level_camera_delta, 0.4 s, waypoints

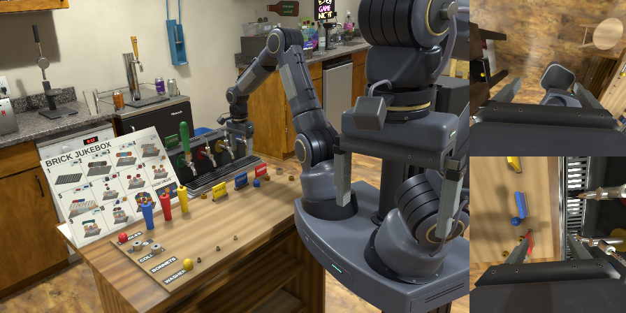R -18 543 1392, -1 100 0, -68 -1 73, 80. L 167 246 396, 0 100 0, -73 0 69, 110. Base. Camera 674, -3 38 93, 100 8 0

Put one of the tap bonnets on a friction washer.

R595430500500500500465 L500500500500500500500
